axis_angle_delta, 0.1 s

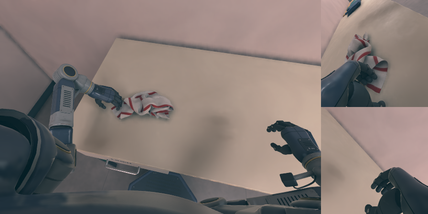R 347 -342 936, 38 0 -93, 90 25 37, 37, tips 15 21 124, 21 73 125, 4 72 125, -12 73 122, -27 76 110. L 399 328 820, 0 0 -100, -17 99 0, 52, tips 15 -14 124, 21 -80 125, 4 -81 125, -13 -81 122, -28 -83 109. Base. Head 12 60. Camera 97 15 1450, 49 10 -87, 21 -98 0

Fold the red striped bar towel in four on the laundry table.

right position: 0.0 0.0 0.0; rotation: 1.00 0.04 0.01 0.1; gripper: 3.7; thumb: 0.0 0.0 0.0; index: 0.0 0.1 0.0; middle: 0.0 0.0 0.0; ring: 0.0 0.0 0.0; little: 0.0 0.0 0.0
left position: 0.0 0.0 -0.8; gripper: 5.2; thumb: 0.0 0.0 0.0; index: 0.0 0.0 0.0; middle: 0.0 0.0 0.0; ring: 0.0 0.0 0.0; little: 0.0 0.0 0.0
base: 0.0 0.0 0.0
head: -0.1 -0.1
